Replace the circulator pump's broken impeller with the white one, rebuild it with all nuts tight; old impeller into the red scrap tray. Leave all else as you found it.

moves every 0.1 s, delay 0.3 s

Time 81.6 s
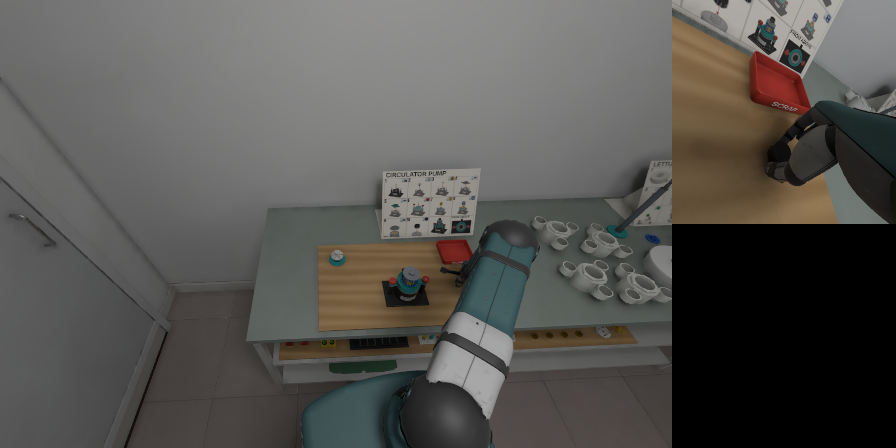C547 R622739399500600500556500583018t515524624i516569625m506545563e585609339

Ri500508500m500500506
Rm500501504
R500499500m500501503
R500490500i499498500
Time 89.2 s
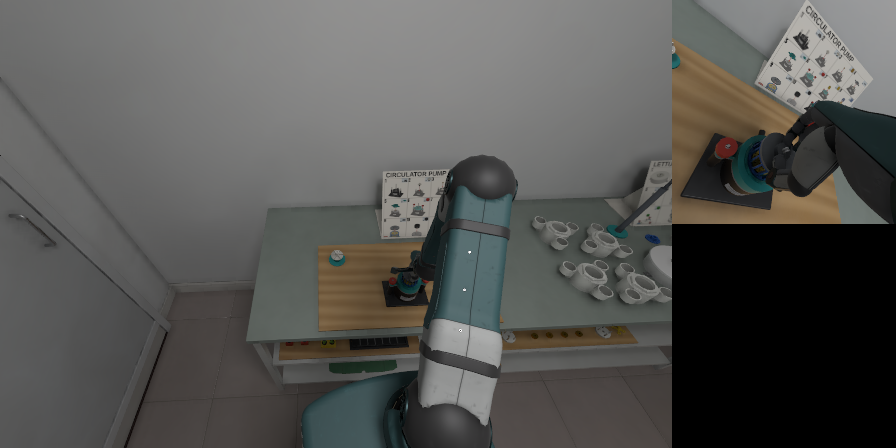C547 R567709388500600500527500596009t517529606i518560608m506544572e557571338

hold
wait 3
R500497500
R500491500
R500483500
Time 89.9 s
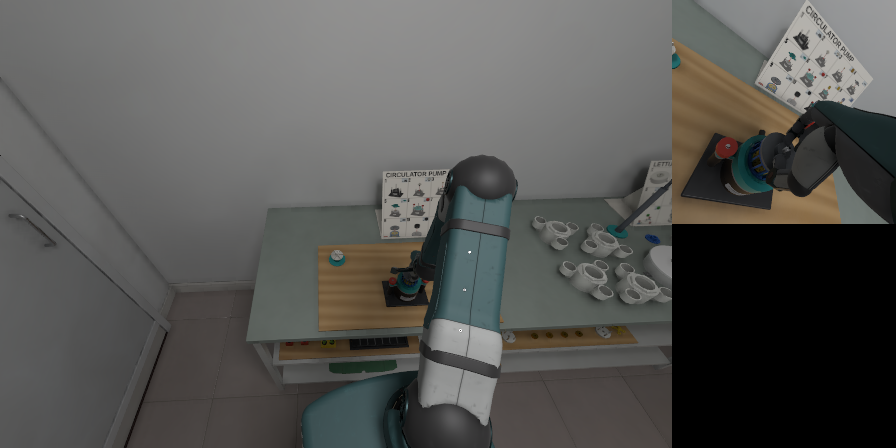C547 R567709388500600500527500596008t517529606i518561608m506544568e557571338

R500476500
R504475498500501500500
R511479495500503500500
R523486490500506500500
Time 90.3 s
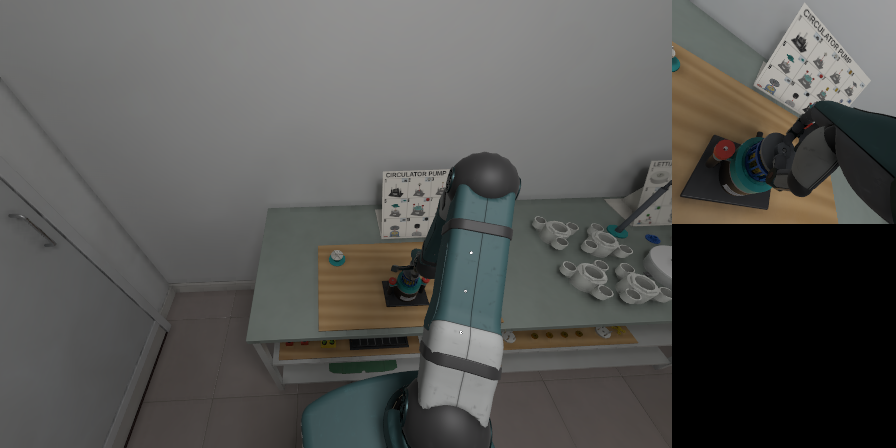C547 R567706387500600500527500596008t517529606i518561608m506544568e556568335

R536494484500509500500
R545501479499511500500
R549505478499512500500
R549513478500513500500
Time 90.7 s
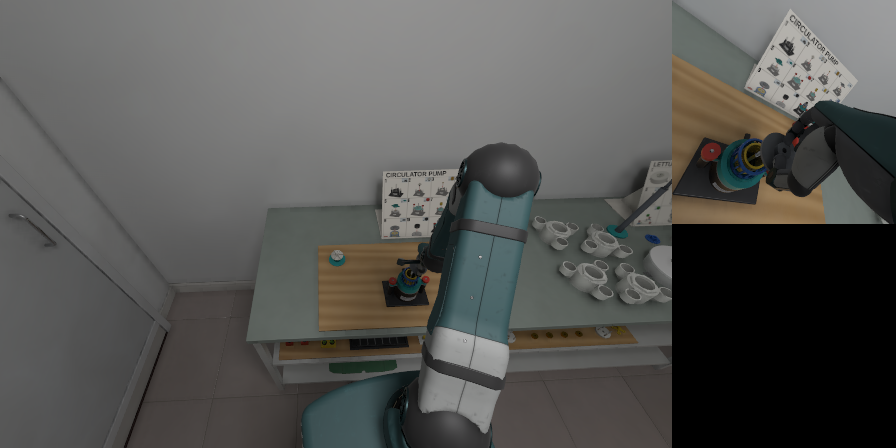C547 R572697385500600500531500595008t517529606i518561608m506544568e558561329

R547524479500512500500
R540535482500510499500t500501500i501497499
R529545486500507499500i501496499m500500499
R518550490500504499500t500502500
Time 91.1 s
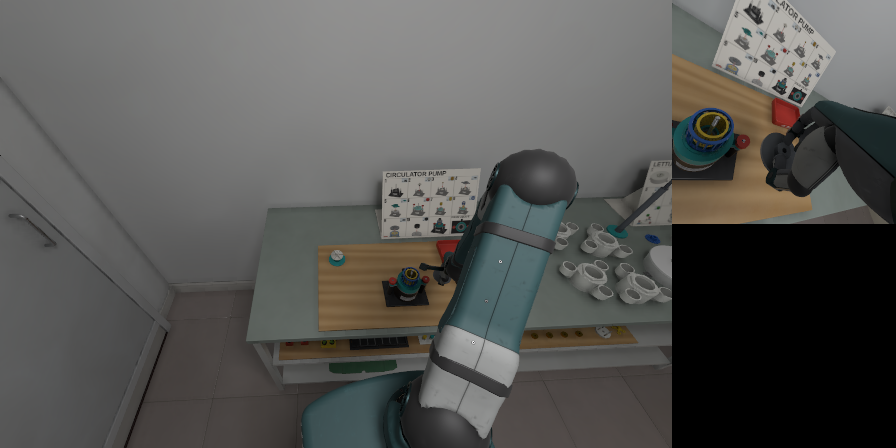C547 R590699377500600500547500588008t517529606i518561608m506544568e568563326

R510551495m500501498
R504544497
R501533498500500500500
R500519499
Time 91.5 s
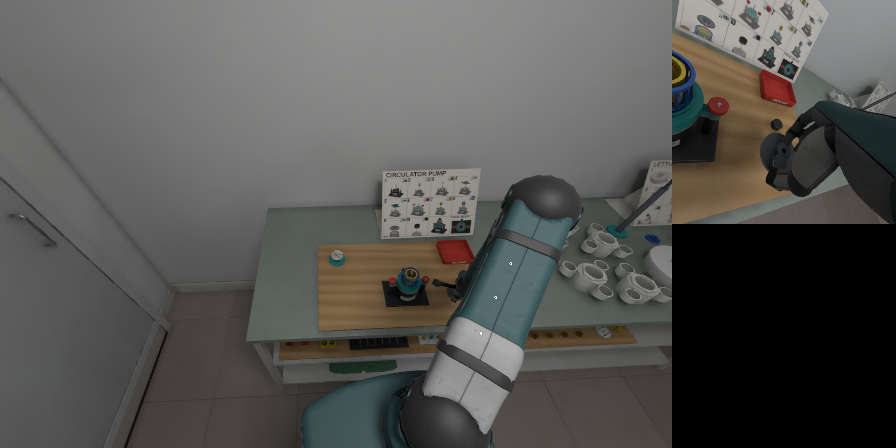C547 R603717371500600500556500583008t517529607i518560608m506544568e580578331

R500508499t500501499
Rt500500499i500497498m500499501
R500500500
hold
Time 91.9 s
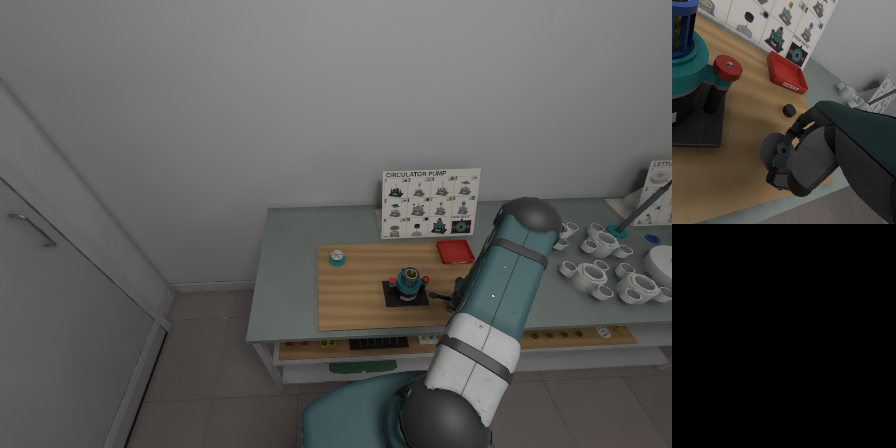C547 R604731370500600499557500582008t518529607i518561608m506545566e584591335

R500504500m500500501
R500511501
R501518501
R501522501
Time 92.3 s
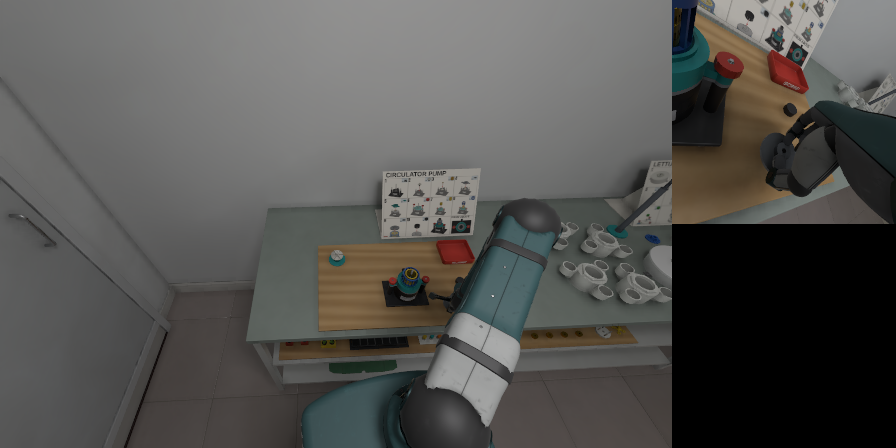C547 R604732370500600500557500582008t518529607i518560608m506544567e584592335

R500520500
R500514500
R500508500
hold
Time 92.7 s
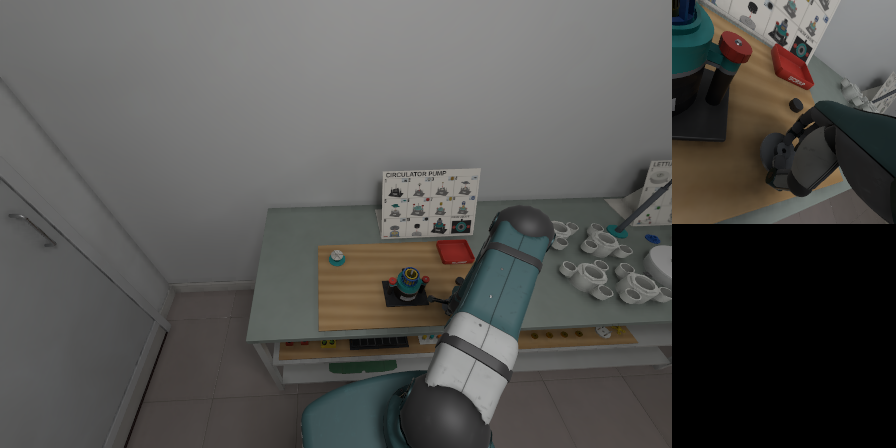C547 R604739371500600499557500582008t518529606i518560608m506544568e585598337

hold
hold
Ri500499500
Ri500499500
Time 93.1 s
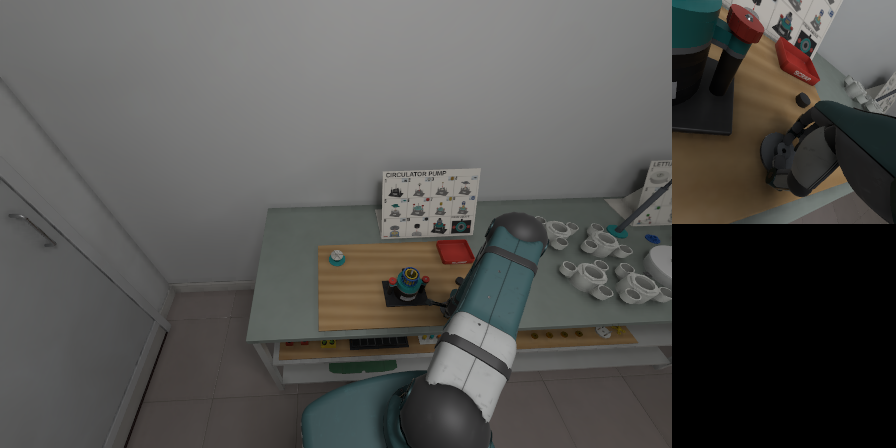C547 R604743371500600500557500582008t518529606i518560608m506544568e586602337

Rt500498500i500502500
Rt500495501i500504499
Rt499494500i499505500
Rt499497500i499506500m500500501
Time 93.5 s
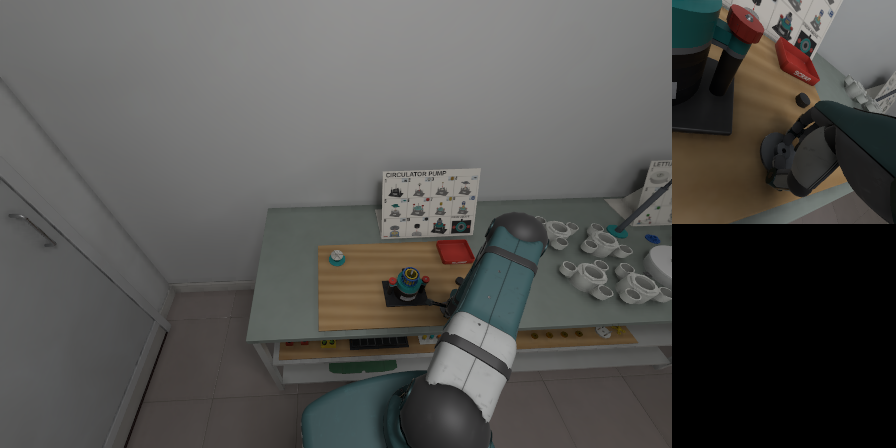C547 R604743371500600500557500582009t518529606i518561608m506544568e586602337

Rt499501499m500500503
Rt500502500m500500505
R500496500
R500488500m500500503
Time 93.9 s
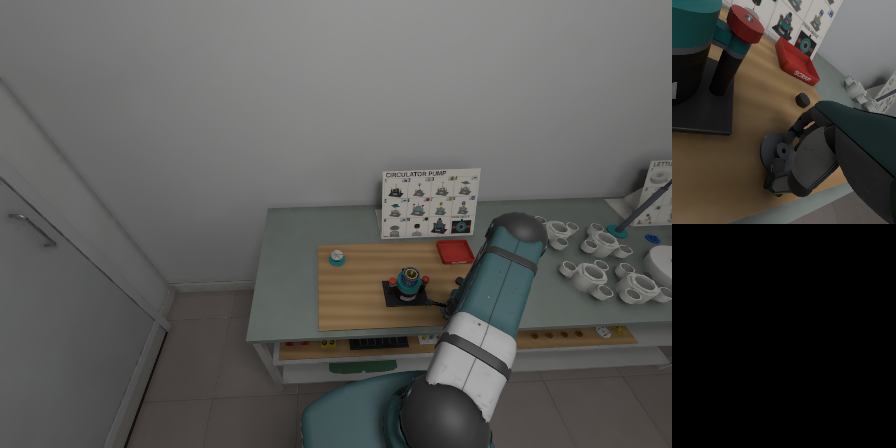C547 R604743371500600500557500582017t517523607i517566608m506544568e586602337

R500477500m500500502
R500467500
R500462499
R500460500
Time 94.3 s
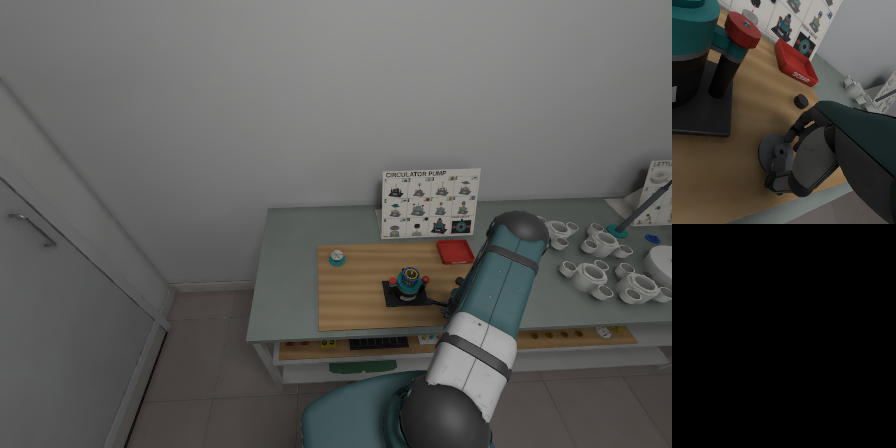C547 R604741371500600500557500582016t517525607i517568608m506544573e585600337

R500460500
R500461500
R500466500
R500475501
